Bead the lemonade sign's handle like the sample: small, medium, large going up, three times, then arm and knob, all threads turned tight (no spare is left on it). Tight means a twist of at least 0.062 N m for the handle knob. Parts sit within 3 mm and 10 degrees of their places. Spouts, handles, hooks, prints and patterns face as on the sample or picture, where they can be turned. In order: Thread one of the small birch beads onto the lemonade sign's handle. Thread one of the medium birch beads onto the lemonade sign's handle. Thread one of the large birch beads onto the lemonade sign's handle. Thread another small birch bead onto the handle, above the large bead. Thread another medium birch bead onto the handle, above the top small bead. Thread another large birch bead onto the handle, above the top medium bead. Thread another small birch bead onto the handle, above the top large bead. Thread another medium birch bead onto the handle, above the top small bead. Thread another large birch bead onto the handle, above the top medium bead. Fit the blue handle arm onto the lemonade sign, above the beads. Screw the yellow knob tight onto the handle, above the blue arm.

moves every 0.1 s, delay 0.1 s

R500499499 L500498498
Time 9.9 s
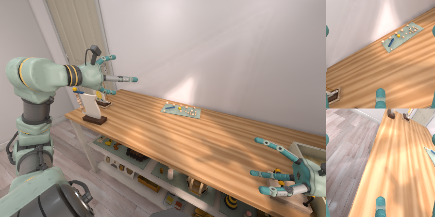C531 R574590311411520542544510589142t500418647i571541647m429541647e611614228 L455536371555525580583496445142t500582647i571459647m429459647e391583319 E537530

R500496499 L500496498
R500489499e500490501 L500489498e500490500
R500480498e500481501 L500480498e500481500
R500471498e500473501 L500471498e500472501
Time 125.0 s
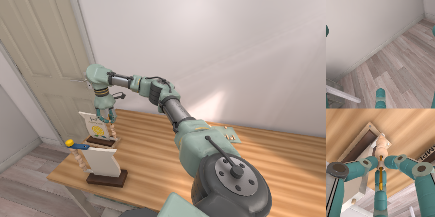C533 R429601377499600500501500400012t500487646i512508647m488507646e497554362 L358535175417525550551496586142t500582647i571459647m429459647e413582114 E444533

R501497500t500499500i501500500m499500500
R501496500t500498500i502501500m498501500
R501496500t500496500i503502500m497502500
R501495500t500495500i504503500m496503500
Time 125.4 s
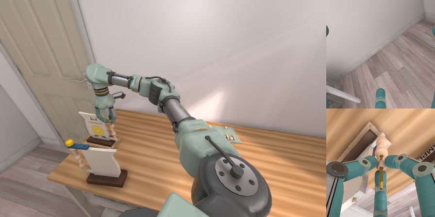C533 R429600377499600500501500400016t500485647i514508647m486508646e497554361 L358535175417525550551496586142t500582647i571459647m429459647e413582114 E444533

R501491499t500494500i505503500m495503500
R502484499t500495500
R502470500
R504459500
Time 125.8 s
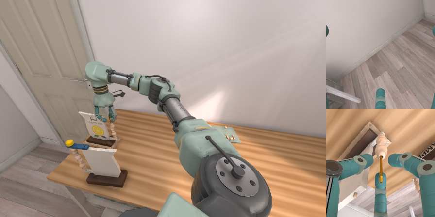C533 R429597377499600500501500400026t500479647i518511647m482511646e497552361 L358535175417525550551496586142t500582647i571459647m429459647e413582114 E444533

R518458503500503500500
R535465506501506499500
R553482510501509499500
R564498512501510499500
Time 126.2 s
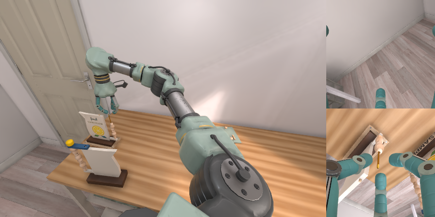C533 R438584379500600501496501400028t500478647i519511647m481511646e505543363 L358535175417525550551496586142t500582647i571459647m429459647e413582114 E444533

R569511513500511499500
R569515512500511499500
R569517512501511499500
R568518512501511499500
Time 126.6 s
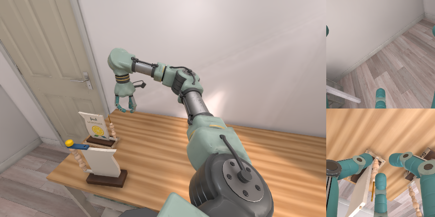C533 R457588382501600502485502401028t500478647i519511647m481511646e520545365 L358535175417525550551496586142t500582647i571459647m429459647e412582114 E444533

R568518512501512499500
R568517512501512499500
R569517512501512499500
R569517512501512499500
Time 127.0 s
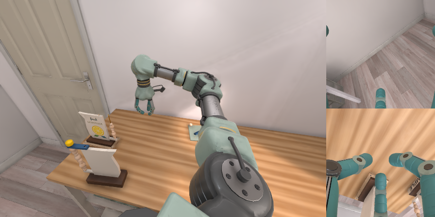C533 R479594387502600503472504404028t500478647i519511647m481511646e541550364 L358535175417525550551496586142t500582647i571459647m429459647e412582114 E444533

R568517511501511499500
R568517511501511499500
R568517511501511499500
R568518512501512499500
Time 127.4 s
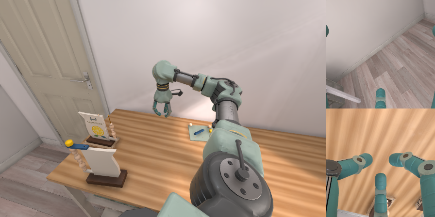C533 R502600391503600504460505409028t500478647i519511647m481511646e560555359 L357535175417525550551496586142t500582647i571459647m429459647e412582114 E444533

R568517512501512500500
R568517512501512499500
R568517512501512499500
R568517512501511499500
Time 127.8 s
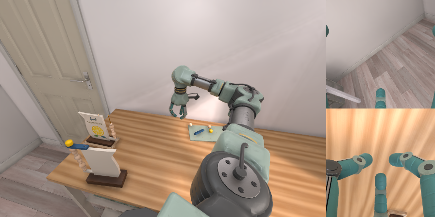C533 R527607396505600505446506416028t500478647i519511647m481511646e578558349 L357535175417525550551496586142t500582647i571459647m429459647e412582114 E444533

R568517511502511499500e530507475
R568517511502511499500e527508476
R568517511502512499500e524510477
R568517512501512499500
